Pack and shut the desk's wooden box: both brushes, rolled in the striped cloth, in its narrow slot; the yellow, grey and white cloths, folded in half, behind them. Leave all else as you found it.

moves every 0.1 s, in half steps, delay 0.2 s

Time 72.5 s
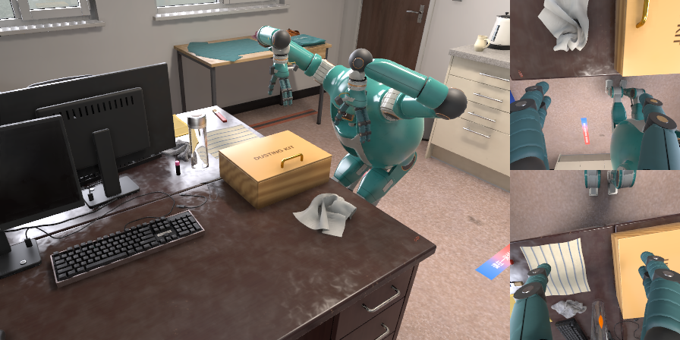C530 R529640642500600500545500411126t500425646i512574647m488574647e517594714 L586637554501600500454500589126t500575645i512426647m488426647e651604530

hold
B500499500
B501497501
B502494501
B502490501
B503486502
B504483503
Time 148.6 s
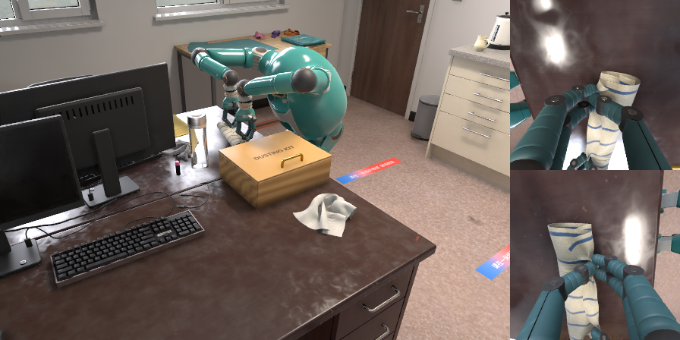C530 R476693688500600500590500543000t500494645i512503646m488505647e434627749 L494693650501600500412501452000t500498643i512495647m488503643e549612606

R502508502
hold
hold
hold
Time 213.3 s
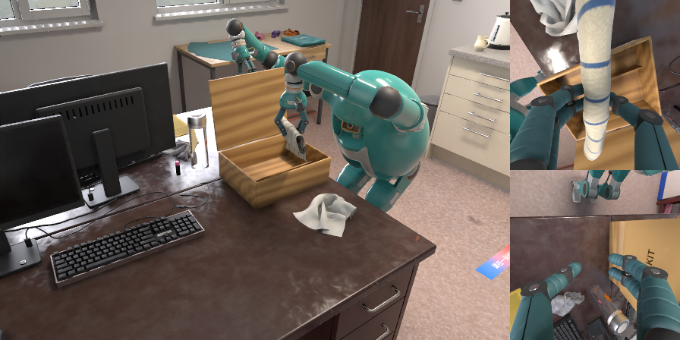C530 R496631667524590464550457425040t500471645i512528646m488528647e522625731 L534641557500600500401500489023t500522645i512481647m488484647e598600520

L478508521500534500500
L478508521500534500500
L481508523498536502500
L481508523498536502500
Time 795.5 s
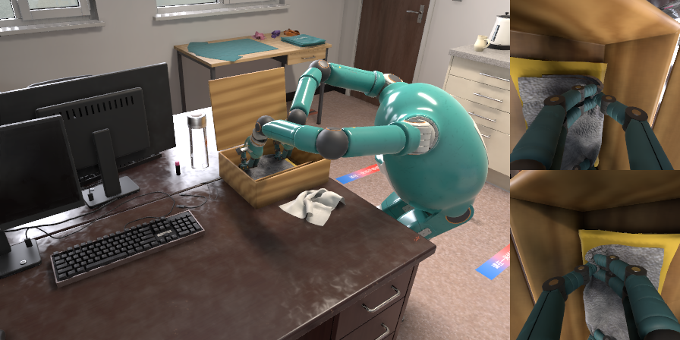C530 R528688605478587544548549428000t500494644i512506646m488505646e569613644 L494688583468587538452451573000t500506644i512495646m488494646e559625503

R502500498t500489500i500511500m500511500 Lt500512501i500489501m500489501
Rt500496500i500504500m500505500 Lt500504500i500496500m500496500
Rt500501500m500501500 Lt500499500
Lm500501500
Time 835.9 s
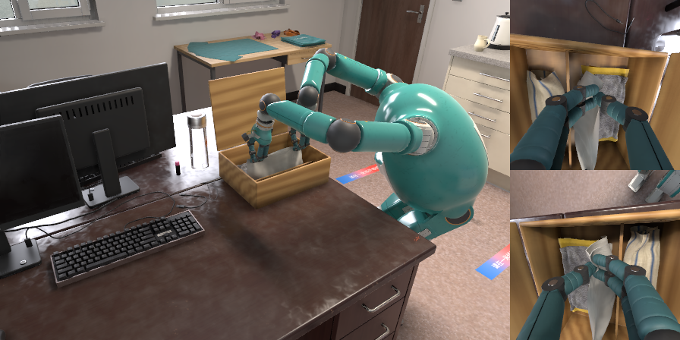C530 R544671590492596528553528420000t500494645i512505646m488503646e573601642 L503671563479596519447472580000t500505645i512497646m488496647e564615495

R486522522507500503500 L486522522506500507500
R487522523509500502500 L486520522508500506500
R486520522509500504500 L486520522508500506500
R484518522507500505500 L484520522506500507500
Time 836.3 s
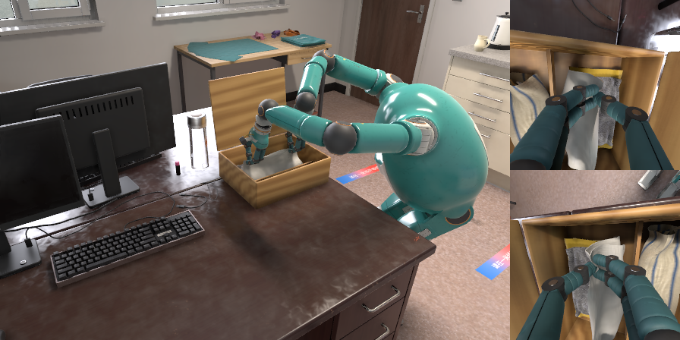C530 R540676595489594533552533422000t500494645i512505646m488503647e572604643 L499676568474594523448466578000t500505645i512497646m488496647e562618497

R484520522507502505500 L485520524505500505500
R484520522509502504500 L485520524507498505500
R486520522509500504500 L484518522508498506500
R486516522507500503500 L486516520506500507500
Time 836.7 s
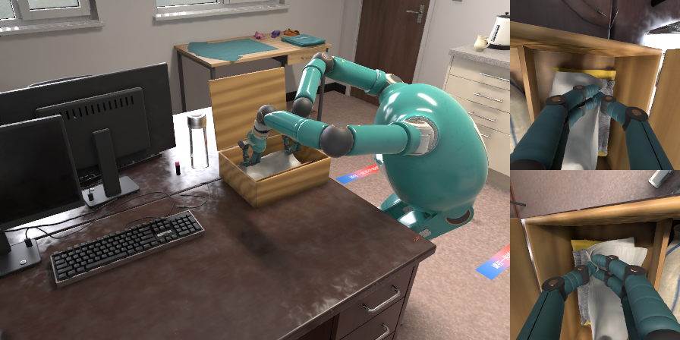C530 R537680600486591538551540423000t500494645i512505647m488504647e571606644 L496680573470591527449461577000t500505645i512497646m488496647e560621499

R488512519505500503500 L490514519505500505500
R491508514e500498502 L493510514
R494506508502500502500 L494504508502500502500
R497502503 L497502503
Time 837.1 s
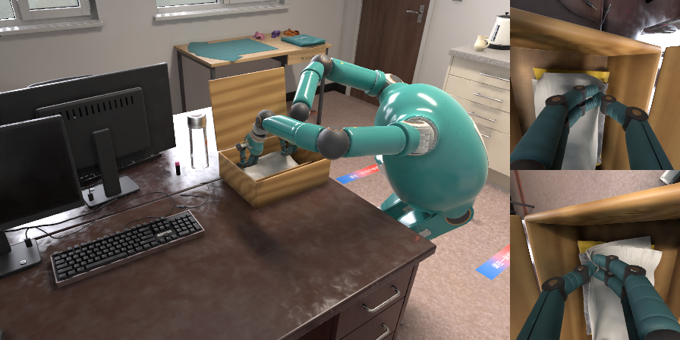C530 R534684605484589543550545426000t500495645i512505647m488504647e570608644 L493684578466589531451455574000t500505645i512497646m488496647e559624501

hold
hold
hold
R500502502 L498502502
R497504505502500502500 L497504505502500502500
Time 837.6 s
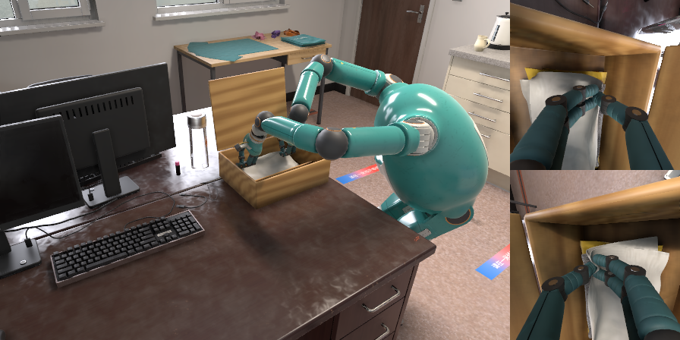C530 R533685606484588544549546426000t500495645i512505647m488504647e570608644 L492685579466588532451454574000t500505645i512497646m488496647e558624502

R495506507 L495506507
R495508507502500502500 L495508507502500502500
R495508507502500502500 L495508507
R495508507502500502500 L495508507502500502500
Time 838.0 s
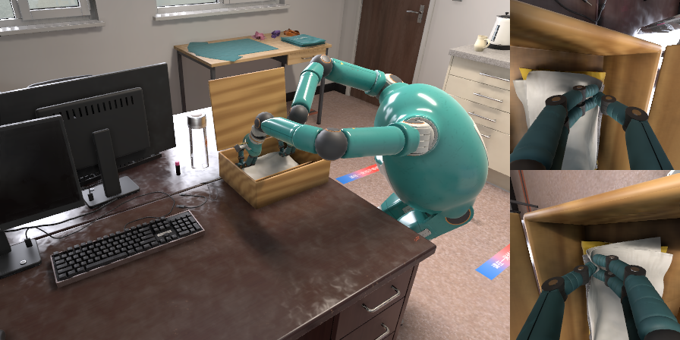C530 R533685607483588545549547427000t500495645i512505647m488504647e570608644 L492685580465588533451453573000t500505645i512497646m488496647e558625502

L495504505
R498502502 L498502502500500502500
hold
hold
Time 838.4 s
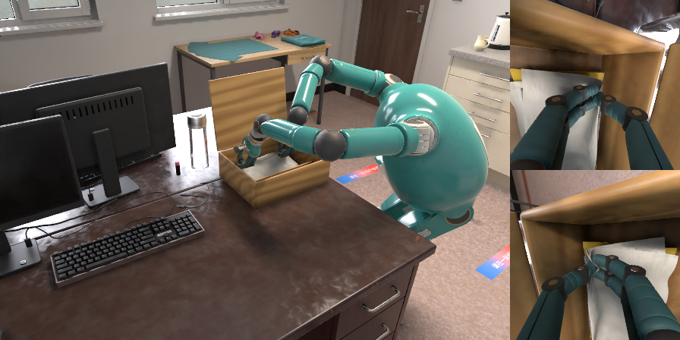C530 R532687608482587546549549427000t500495645i512505647m488504647e570609644 L491687581464587534451451573000t500505645i512497646m488496647e557626503

hold
Rt500513493i500488494m500489494 L500500498t500487493i500509495m500513493
R502500498t500506497i500495497m500496497 Lt500494497i500504498m500506496
Rt500494500i500506499m500507499 L502500498t500507500i500492500m500493499
R503500497t500495501i500504500m500506500 Lt500505501i500494501m500496499
R502500498t500485501i500513500m500514500 L502500498t500514501i500486500m500486500
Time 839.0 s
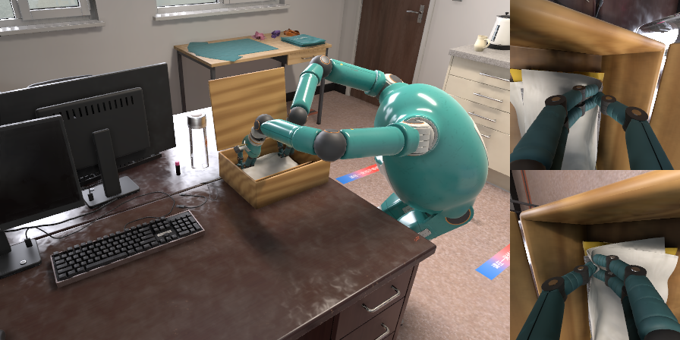C530 R532687608482587546549549427000t500494644i512506646m488505647e570609644 L491687581464587534452451573000t500505644i512496646m488495647e557626503

R501500496t500489501i500511501m500511501 L502500498m500489500
Ri500507500m500507500 L502500498t500508500i500492500m500492500
Rt500498500
hold
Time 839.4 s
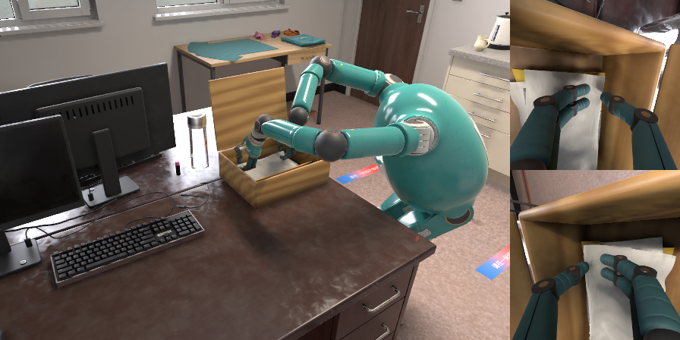C530 R532687607482587546549549427019t500482646i512517646m488517647e570609644 L491687580464587534452451573018t500518645i512483646m488484646e558626502

hold
R500494500 L500494500
R502486500t500499500i500502500m500502500 L502486498500500498500t500501500i500499500m500498500
R503476497498500500500 L503476495
R505468493t500498500 L505468493500502498500t500501500i500498500
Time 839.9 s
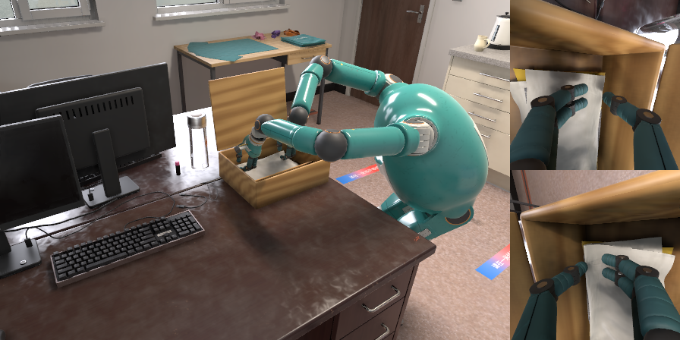C530 R532686607482587546548549427020t500481645i512518646m488518646e570609644 L491686580464587534452451573021t500520645i512482646m488482646e558626502

R506462490496498499500t500499500 L506462490497502497500
R509460488494498499500e510472508 L508458488496502493500i500499500e508474500
R511460485492498500500e512470509 L511458485496502491500
R512458481489498498500 L512460481494502491500
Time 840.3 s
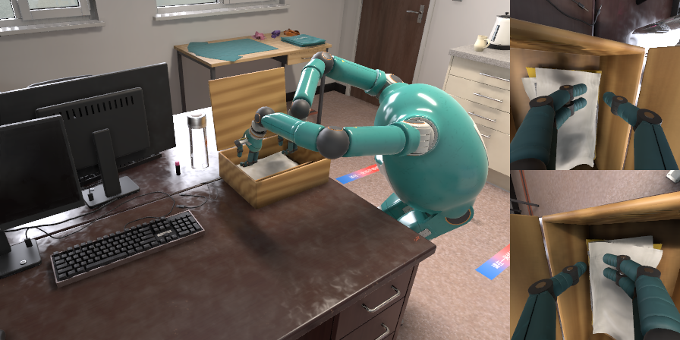C530 R533679606482588544549547426023t500479646i512519646m488520646e571605645 L492679579466588533451453574024t500521645i512480646m488480646e559623501

R514460480489498496500 L512460479494502491500
R514460480489498498500 L512458479494502491500
R514460480489500498500 L514460480494502491500
R514460480489500496500 L514460480491502490500
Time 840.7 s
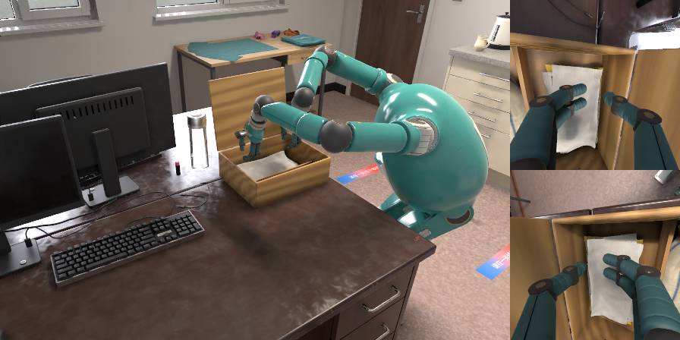C530 R536670602482591536551540424024t500479646i512520646m488520646e573600647 L495670574473591530449460576024t500521645i512480646m488480646e560618500

R512460481487498495500 L512462479491500490500
R512462481487498495500e510480508 L512462481491500490500
R512466483489500496500 L512466481491500490500
R511472483491500498500 L511472485494502491500
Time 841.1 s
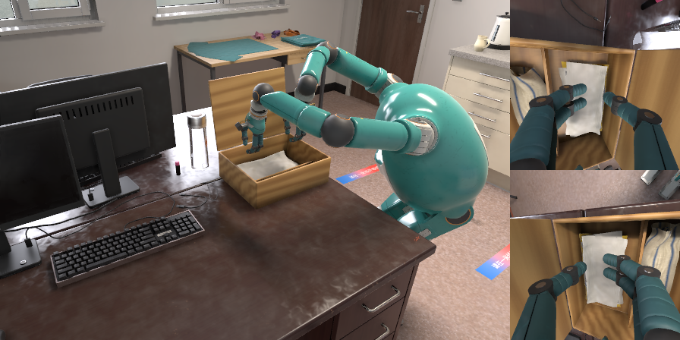C530 R539661597485595527553531421024t500479646i512520646m488520646e575596649 L498661570480595525447468579024t500521645i512480646m488480646e561614501

R508480488493500497500 L508480488495502495500
R505486493496500499500 L505486493497500497500
R503492495 L501492496
hold
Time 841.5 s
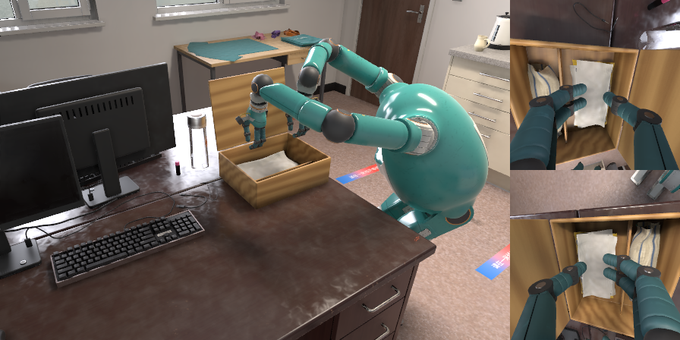C530 R542655594486597522553526419024t500479646i512520646m488520646e576593650 L501655566485597521447474581024t500521645i512480646m488480646e561611502

hold
hold
R508494506498500498500 L505498497
R517486511493502495500t500499500i500501500m500501500 L510494491
R531476518490504494500 L517488484
